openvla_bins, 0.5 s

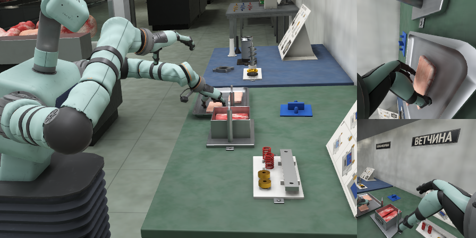R -15 -172 1246, 25 40 88, 89 -45 -5, 81, tips 13 -10 103, 18 89 104, 3 90 105. L 140 -50 1848, 15 59 79, -98 1 18, 42, tips 13 -2 104, 13 -77 105, 5 -37 62. Base. Camera 558, -6 -95 -31

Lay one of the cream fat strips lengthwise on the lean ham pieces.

128 128 128 128 128 128 255 128 128 128 128 128 128 128 128 128 128 128 129 128 128 128 60 128 118 128 128 138 129 128 128 127 128 128 128
